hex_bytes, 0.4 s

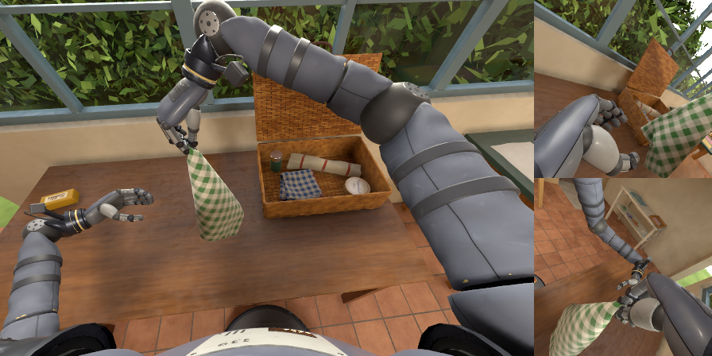R -161 304 322, 0 100 0, -85 0 -52, 0, tips 16 49 124, 23 57 127, 4 46 125, -12 47 122, -28 49 109. L -363 523 300, 96 26 -6, -7 0 -100, 50, tips 15 -14 125, 21 -79 125, 4 -79 125, -13 -80 122, -28 -81 109. Base. Head 0 52. Camera 763, 0 79 62, 100 0 0

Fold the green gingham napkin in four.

800800800800800800FFF8008008008008008008008008008008008008008008008008008008008008007BA800800800800800800800800800800800800800800800800800800800800
